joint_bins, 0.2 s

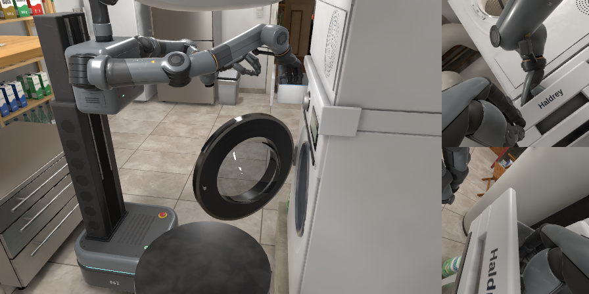R joints 89 8 -39 39 63 -70 -25, 747 84 1013, 18 -11 -98, 47 88 -1, 23, tips 18 24 124, 25 64 125, 6 65 125, -14 57 121. L joints 48 73 -62 127 -26 -61 103, 615 134 1052, 85 -6 -53, -53 5 -85, 0, tips 16 -41 123, 24 -52 125, 6 -50 124, -13 -51 121. Torso joints 558. Camera 682 -1104 1365, -15 87 -47, 99 17 0

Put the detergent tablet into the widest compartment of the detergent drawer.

129 125 128 121 129 131 124 22 128 128 128 128 128 128 128 128 128 128 128 128 128 128 128 127 128 128 128 1 128 127 128 128 129 128 128 128 128 128 128 128 128
